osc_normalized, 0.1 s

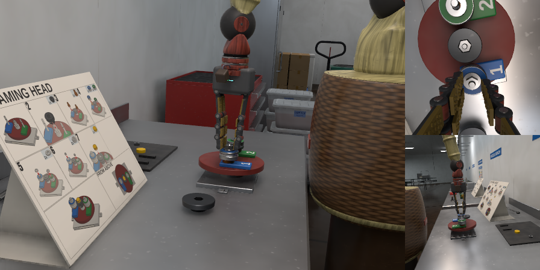R 397 121 116, 1 0 -100, -99 17 -1, 26. Camera 264 1150 373, 19 -95 -23, -98 -20 5

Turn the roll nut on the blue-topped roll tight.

[-0.003, 0.001, -0.003, -0.002, 0.003, 0.054, 0.61]
